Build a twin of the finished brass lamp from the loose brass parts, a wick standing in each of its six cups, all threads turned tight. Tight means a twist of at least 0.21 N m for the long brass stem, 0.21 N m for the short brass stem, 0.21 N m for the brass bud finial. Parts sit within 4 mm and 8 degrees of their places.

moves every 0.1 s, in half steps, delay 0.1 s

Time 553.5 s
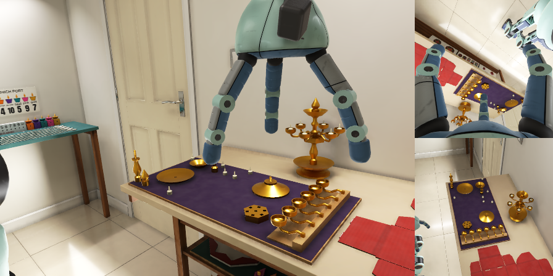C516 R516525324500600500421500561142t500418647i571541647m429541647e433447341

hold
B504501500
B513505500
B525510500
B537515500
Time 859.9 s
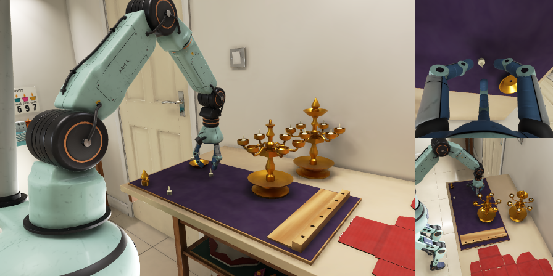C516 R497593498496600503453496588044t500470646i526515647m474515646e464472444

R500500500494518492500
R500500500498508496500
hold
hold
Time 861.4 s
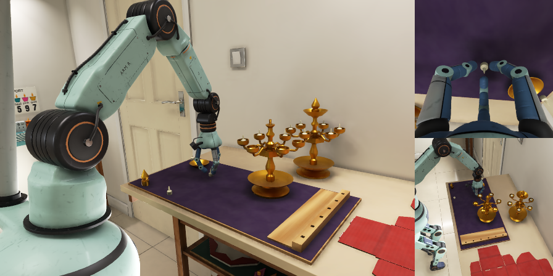C516 R498598497501600500460500592025t500478646i516509647m481511646e464475446

Rt500504500m504498500
Rt500505500i496498500m504498500
Rt500504500i495497500m504498500
Rt500505500i495497500m504498500
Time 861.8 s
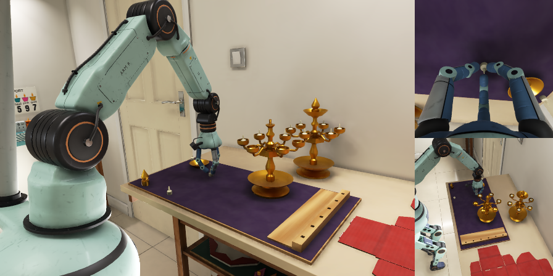C516 R498598497501600500460500592014t500484646i511507647m486508647e464475446

Rt500505500i495497500m504497500
Rt500505500i495497500m504497500
Rt500505500i496498500m504497500
Rt500505500m505498500
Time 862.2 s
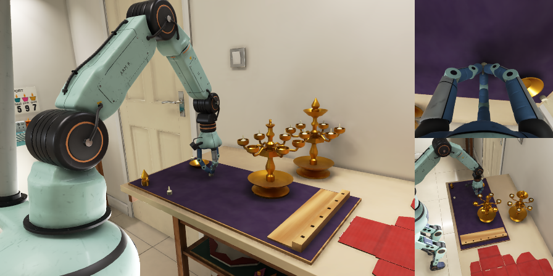C516 R498598497501600500460500592003t500490647i506503647m490505647e464475446

Rt500501500i497499499m502499499
Rt500503498i492496496m506496496
Rt500507496i488493492m510493493
Rt500509494i486492490m513493491
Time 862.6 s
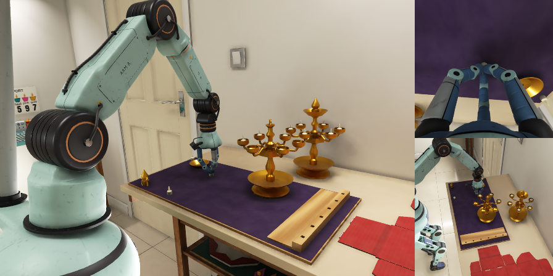C516 R498598497501600500460500592000t500491647i505503647m491505647e464475446

R500496500i488493491m513493492
R501474497t500509495i489494493
R506448493m512493493
R515426475
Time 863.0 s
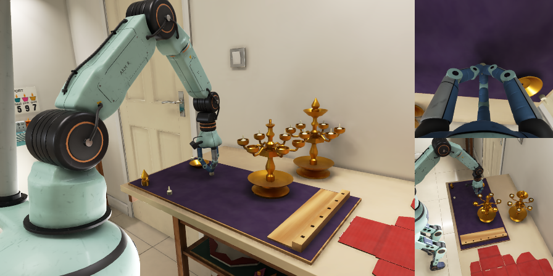C516 R498595497501600500460500592000t500491646i504502646m492504646e463471444

R526414457
R534410445
R538408438
R538408438498500501500
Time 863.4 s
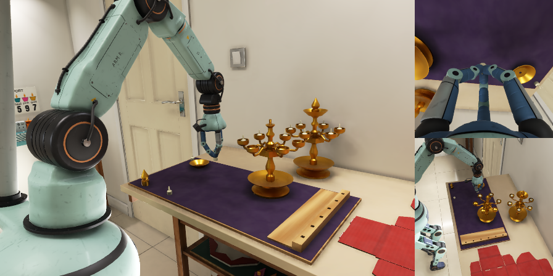C516 R504576487501600500460500592000t500492646i504502646m492504646e459461430

R536410439
R538410438
R540412435
R545428426
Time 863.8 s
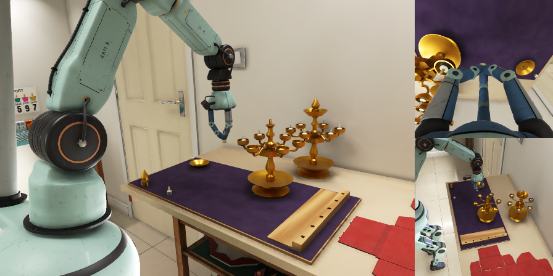C516 R512556473501600500460500592000t500492646i504502646m492504646e455453419

R550450417
R556476408
R557498405
R544530424
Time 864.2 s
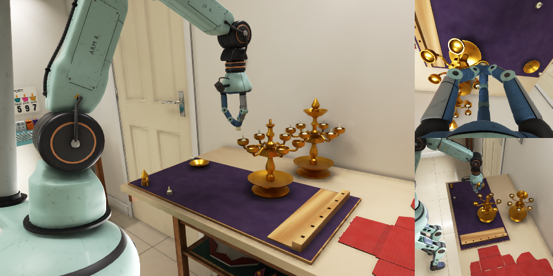C516 R523547454500600500460500592000t500492646i504502646m492504646e455451412

R530554446
R516558473
R505546491i489495493m512492492
R498526501
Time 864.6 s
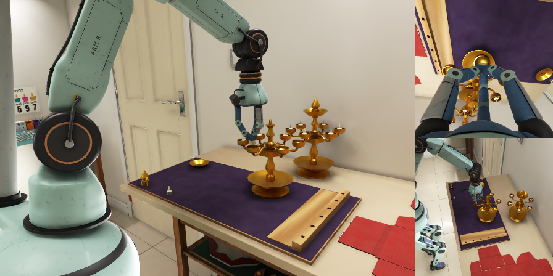C516 R528557444500600500460500592000t500492646i504502646m492504646e460453412

hold
hold
hold
hold
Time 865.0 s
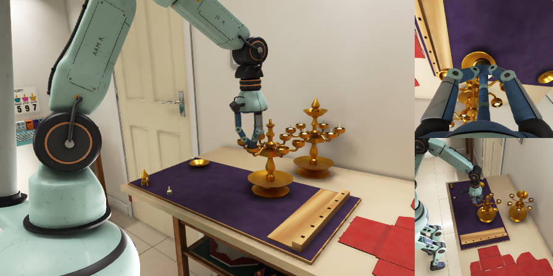C516 R528559444501600500460501592000t500492646i504502646m492504646e460453413

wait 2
Rt500505498i494497497m506496497
R502500499500502500500t500499500i499500500m501500500
Rt500498500i502501500m498501500
R500494500t500496500i503502500m497502500
R498472501t500490499i513507499m491505499
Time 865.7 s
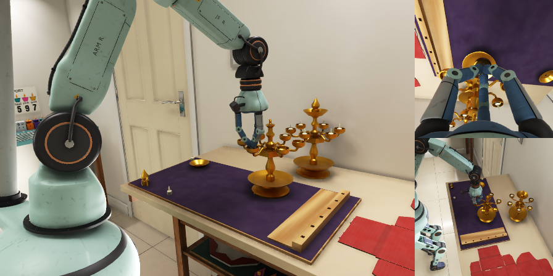C516 R528559444501600500461501592003t500489646i505503647m490505647e460453413

R492452502500498500500t500487500i516509500m488507500
R460466510t500491500i512507500m492505500
R426496521
R405528529
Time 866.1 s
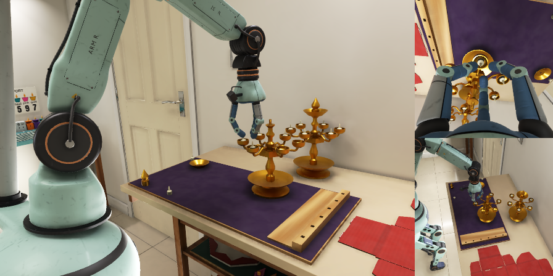C516 R522552446501600500460501592029t500477646i519511646m480511646e452450410

R396552528i501501500
R396562528
R396562528501502502500
R396562528
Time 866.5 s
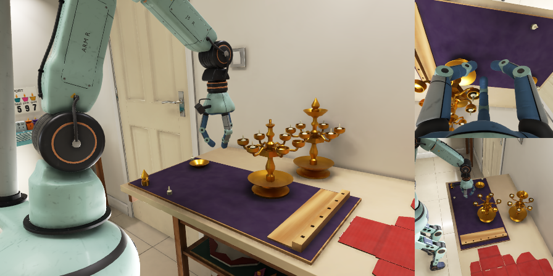C516 R500563452501600499460501592030t500477646i520512646m480511646e446448410

R396562528
R398562527
R398564527
R406564526
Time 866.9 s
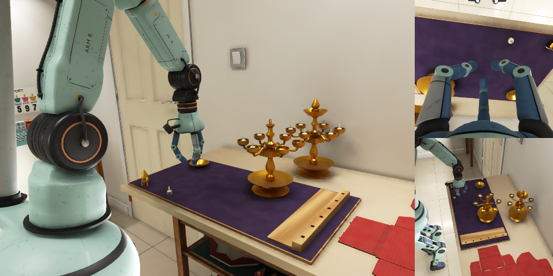C516 R477577459501600499461501592030t500477646i520512646m480511646e444449415

R416564524
R447556514
R478546506
R495528503
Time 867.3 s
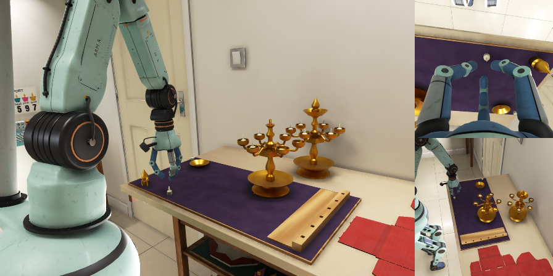C516 R463590463501600499461501592030t500477646i520512646m480511646e446453425

R498510501
hold
hold
hold
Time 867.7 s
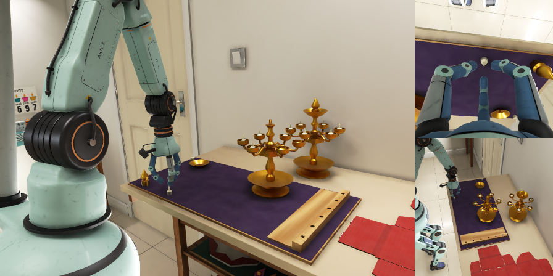C516 R462593463500600500461500592030t500477646i520512646m480511646e446454426

hold
hold
R500514500500502500500t500504500i496498500m504498500
R500526500
R500528500t500504500i496498500m504498500
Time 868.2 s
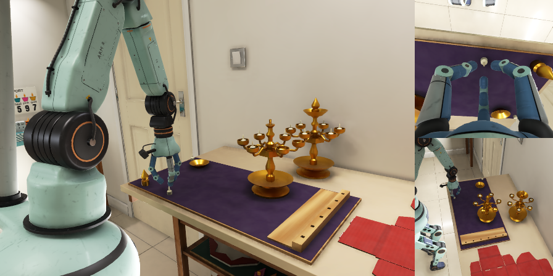C516 R462595463500600500462500592027t500479646i519511647m481511647e448455428

R499522498t500504500i496497500m504498500
R499512498t500504500i496497500m504498500
Rt500504500i496497500m504498500
Rt500504500i495498500m504498500
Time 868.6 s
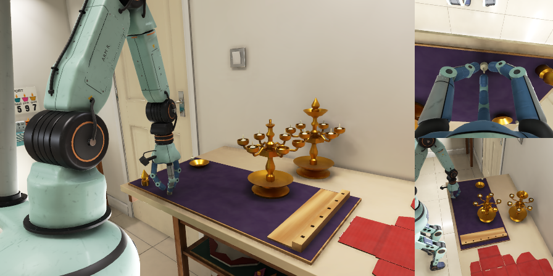C516 R462599463500600500462500592016t500484646i514508647m486508647e449457431

Rt500504500i495498500m504497500
Rt500504501i495498500m504497500
Rt500504501i495497500m505497500
Rt500505500i495497500m505498500
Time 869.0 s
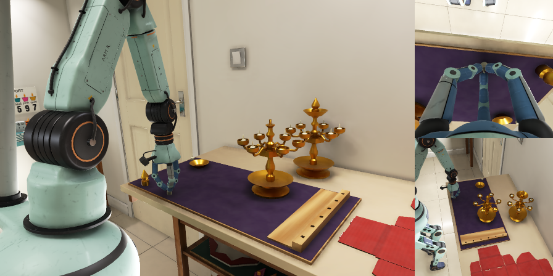C516 R462598463500600500462500592006t500489647i509505647m490505647e449457431

Rt500506500i495497500m505497500
Rt500503499i497498498m503498498
Rt500505496i492495494m508495494
Rt500508494i487493491m513493491
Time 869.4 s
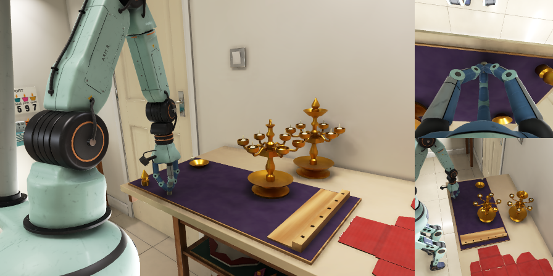C516 R462598463500600500462500592001t500492648i507504648m492504648e449457431

Rt500509494i487493491
hold
hold
R504474500i488494493
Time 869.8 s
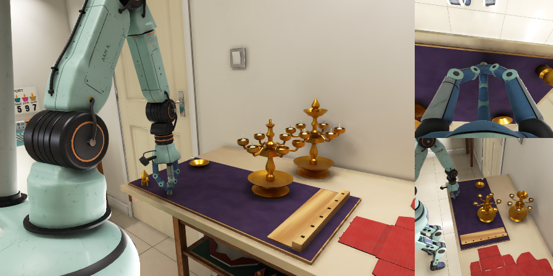C516 R462598463500600500462500592000t500492646i506503646m493503646e449457431

R512448497
R537434489
R564432481
R582430477
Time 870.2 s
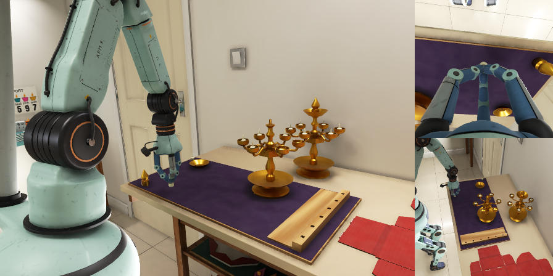C516 R468587461500600500462500592000t500493646i506504646m493503646e446451419

R590428476
R590430476
R592430475
R592432475
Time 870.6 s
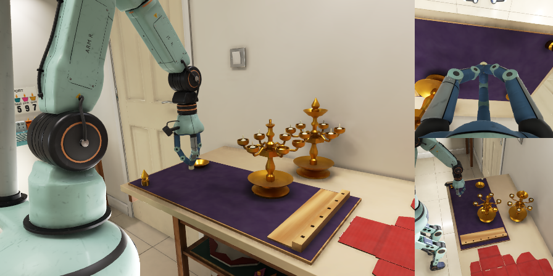C516 R487571455500600501462499592000t500493646i506504646m493503646e445448410

R590432476
R592432475
R592430475
R592432475
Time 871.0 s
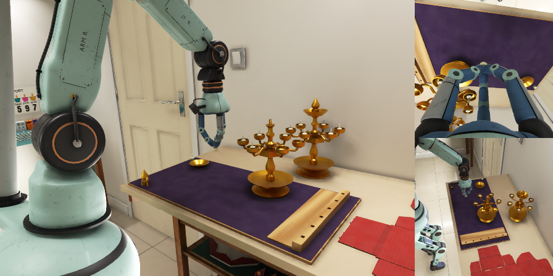C516 R507556450500600500462500592000t500493646i506504646m493503646e447448408

R592436475
R597452472
R603474470
R609500469
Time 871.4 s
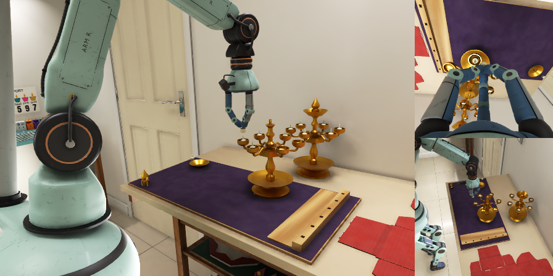C516 R527543444500600500462500592000t500493646i506504646m493503646e456451410

R606524471t500508496i488493492m513494492
R578552477
R549570486
R522564494
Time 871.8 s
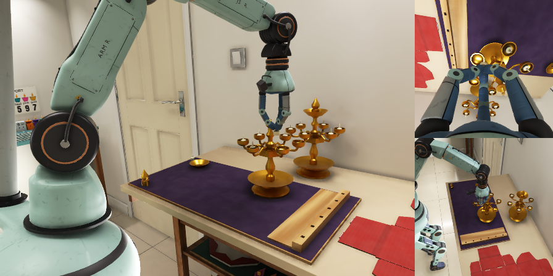C516 R547550438499600500462500592000t500492646i506503646m493503646e472459412

R506550499
R498528501
hold
hold
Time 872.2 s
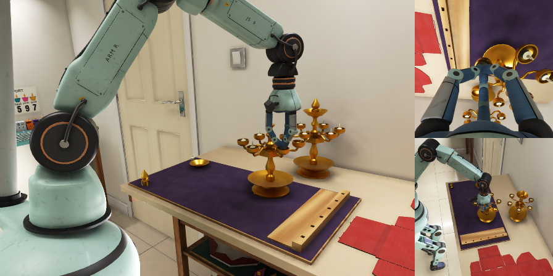C516 R549559437500600500462500592000t500492646i506503646m493503646e474461413

hold
hold
hold
hold
R500502500500502500500t500504498i494497497m507497497
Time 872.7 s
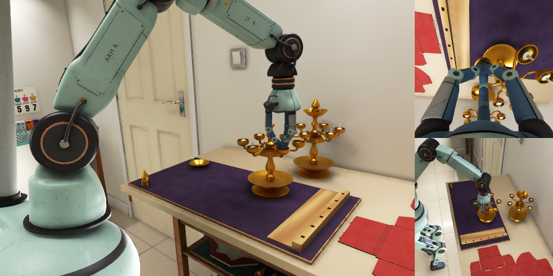C516 R549559437500600500462501592000t500492646i506503646m493503646e474461413

Rt500499500i499500500m501500500
Rt500498500i502501500m498501500
R500496500t500496500i504502500m497502500
R501472502t500490500i510506500m491506500
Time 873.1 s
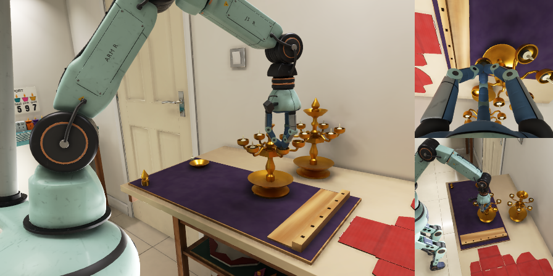C516 R549559437500600500462501593003t500490646i508504647m492504647e474461413

R498444505t500486500i513508500m487508500
R485422525t500490500i510506500m490506500
R470412549
R455422569
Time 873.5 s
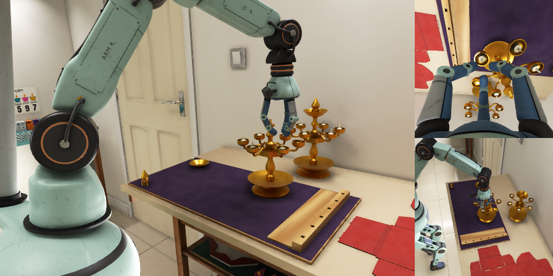C516 R546545441501600500463501593029t500477646i519511646m480511646e467457413

R448444582
R445490590
R440532594
R439552597
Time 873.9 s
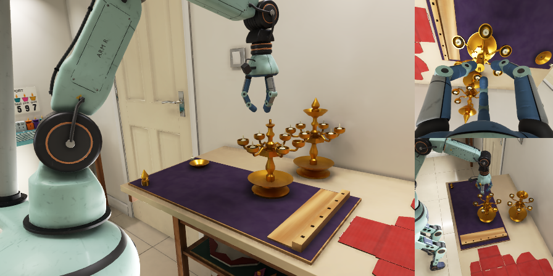C516 R535538460501600499463501593031t500477646i520512646m479511647e462456417

R436554596
R437552593
R438552595
R439554597
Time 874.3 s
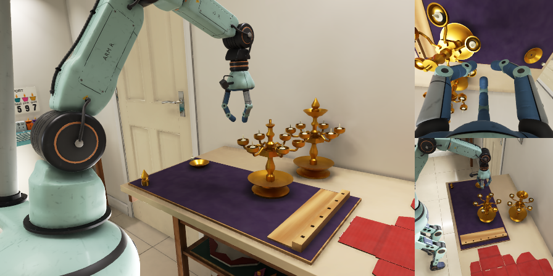C516 R521549481501600499463501593031t500477646i520512646m479512647e461459427

R438554595
R438554595
R436554596
R438554595
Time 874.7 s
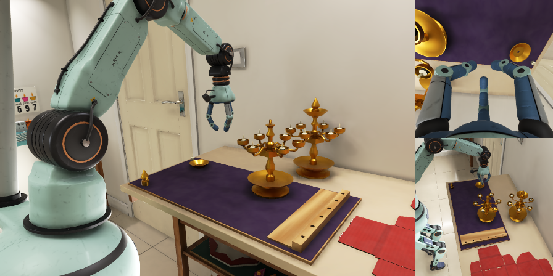C516 R507561502501600499463501593031t500476646i520512646m479512647e461467439

R438554595
R440552594
R440554594
R439554592500498500500
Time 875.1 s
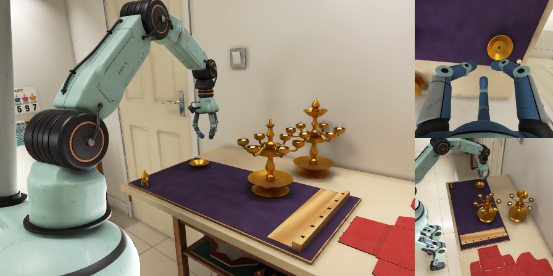C516 R494573523501600499463501593031t500476646i520512646m479512647e458479454

R439554592
R444554588
R451556576
R471552547
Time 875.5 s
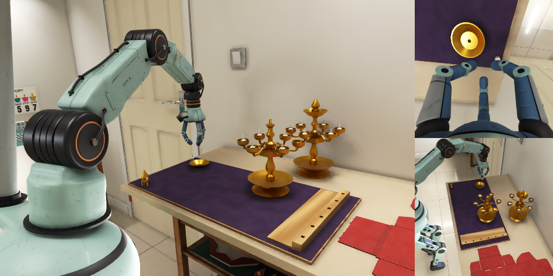C516 R481585543501600498462502592031t500477646i520512646m479512647e454497468

R490544520
R498528505
hold
hold
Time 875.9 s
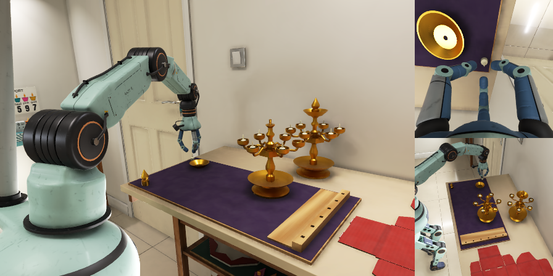C516 R478592547501600499462501592031t500476646i520512646m479512647e454501470

hold
hold
hold
hold
R501514502503500501500t500505500i496498500m504498500
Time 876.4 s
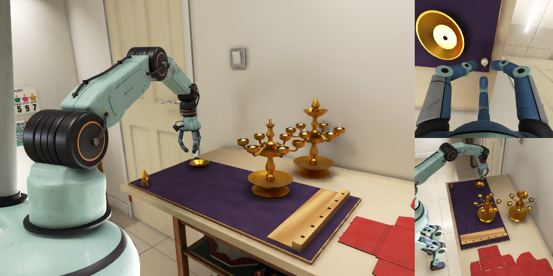C516 R478592547501600499462501592031t500476646i520512646m479512647e454501470

R501526502
R501528502t500505500i496498500m504498500
R500522500t500505500i496498500m505498500
R500512500t500504500i496498500m504498500
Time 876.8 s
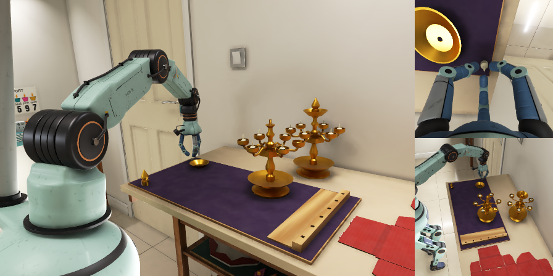C516 R478598548500600500462500592020t500483646i516509647m484509647e454503471

Rt500505500i496497500m504498500
Rt500505500i496497500m504497500
Rt500505500i496497500m504497500
Rt500505500i495498500m505497500
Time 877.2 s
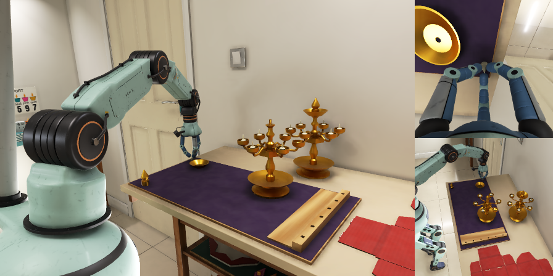C516 R478598547500600500462500592009t500489646i511506647m488506647e454504471

Rt500505500i495498500m505497500
Rt500505500i495497500m505497500
Rt500499500i499499500m505497500
Rt500503498i495497497m505498497
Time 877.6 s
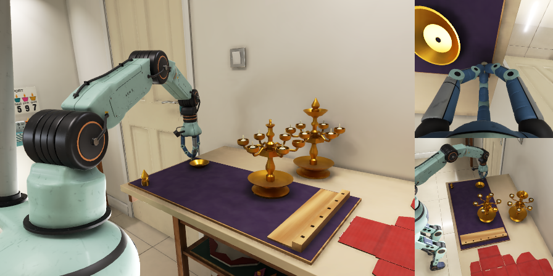C516 R478598547500600500462500592002t500492647i509505648m492504648e454504471

R500502500t500507495i490494493m509495493
Rt500508496m508496494
hold
Ri491495495
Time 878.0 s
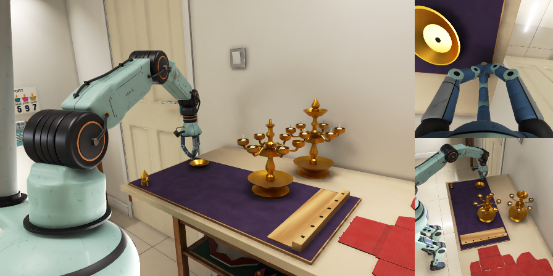C516 R478598547500600500462500592000t500493646i508504647m493503646e454504471

hold
R500496500
R503472497
R510446489
R534432464
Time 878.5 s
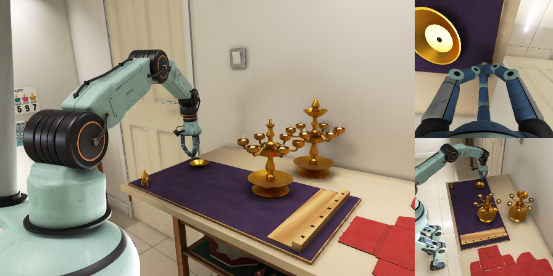C516 R479594547500600500462500592000t500493646i508504647m493503646e454500469

R555434439
R569434426
R574436422i490494494m509496495
R573440420t500508496i489493493m510495494
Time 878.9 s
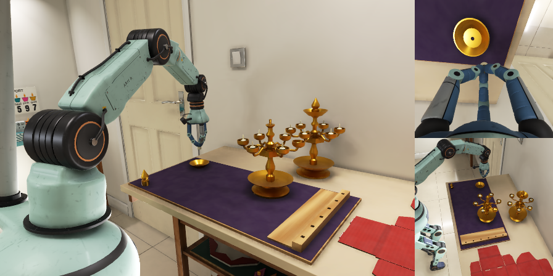C516 R491580533500600501462499592000t500493646i508504647m493503646e460484457

R576440416t500509495i488492492m512494493
R576440416
R575440419
R575440419m511494493
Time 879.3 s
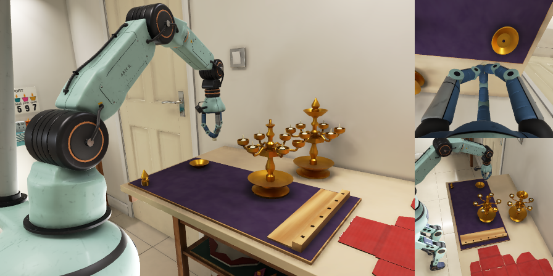C516 R507567515500600501462499592000t500493646i508504647m493503646e464473445

R577440418
R577440418
R575440419
R573442420
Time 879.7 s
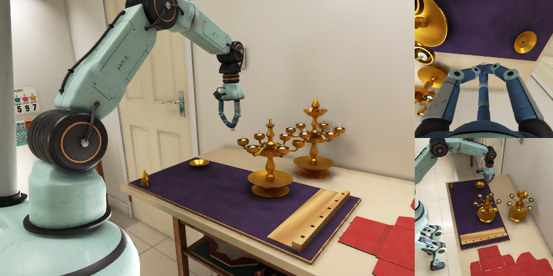C516 R524553497500600501462499592000t500493646i508504647m493503646e468467434

R575442419
R578448415
R579460415t500508496i489493493m510496494
R582470411t500507497i490494494m509496495
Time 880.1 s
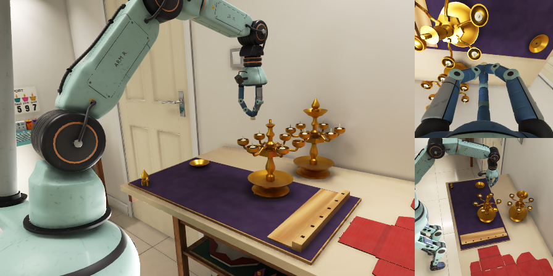C516 R540541478500600501462499592000t500493646i508504647m493503646e473466426

R581482409t500508496i488493493m510495494
R579512413t500509495i487492492m511495493
R571544421
R555570439
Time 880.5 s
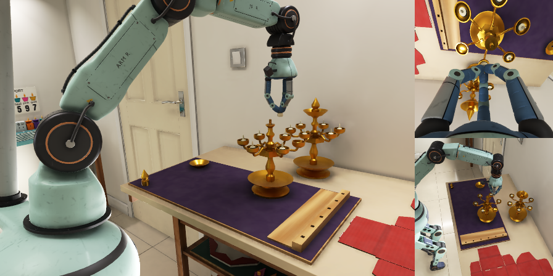C516 R558541459500600500462499592000t500493646i508504647m493503646e482470421

R538584458
R518574481
R504554494
R498528501
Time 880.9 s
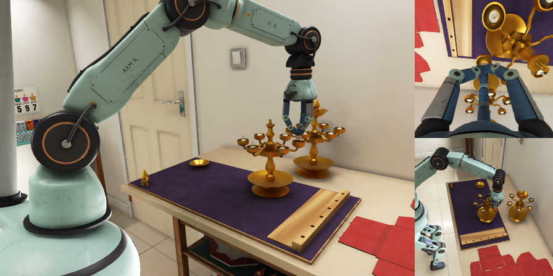C516 R565557451500600500462500592000t500494646i508504647m493503646e487474420

R498508501
Rt501507496i489493493m509496495
Rt501506497i490494494m508496496
Rt501505497i491494494m507497496
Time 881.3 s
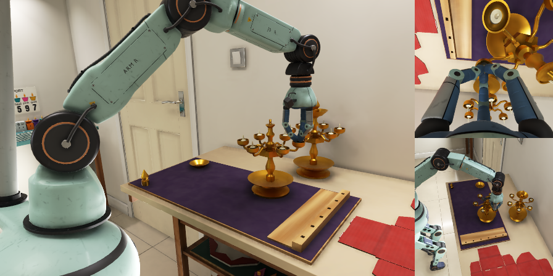C516 R565559451500600500462500592000t500493646i508504647m493504646e487474420

Rm508497496
hold
hold
Rt500503499i495497498m504498498
R500500500500502500500t500500501i499500500m500499500
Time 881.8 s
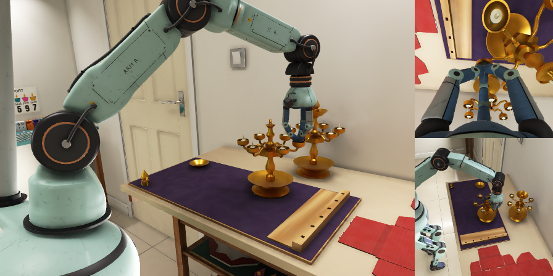C516 R565559451500600500462500592000t500493646i508504646m493504646e487474420

Rt500498500i502501500m498501500
R500496500t500496500i503502500m496502500
R499472503t500491499i508504499m492505499
R496444506502498499500t500491500i507504500m493505500
